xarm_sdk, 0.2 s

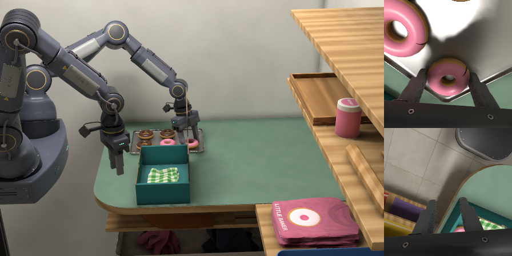R 387 -199 183, 0 0 -100, -50 87 0, 35. L 614 259 21, 17 -17 -97, 70 71 0, 63. Base. Camera 605 -1617 1000, 1 90 -44, 100 -2 -2
right.set_servo_cartesian([386.8, -199.0, 182.9, 179.8, 0.0, -150.0])
right.set_gripper_position(273)
left.set_servo_cartesian([614.5, 258.7, 20.5, -180.0, 13.9, 135.2])
left.set_gripper_position(484)
base.move(0.0, 0.0, 0.0)

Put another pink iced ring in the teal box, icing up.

left.set_servo_cartesian([614.1, 258.5, 41.8, -179.9, 14.0, 135.2])
left.set_gripper_position(475)
base.move(0.1, -0.1, 0.0)
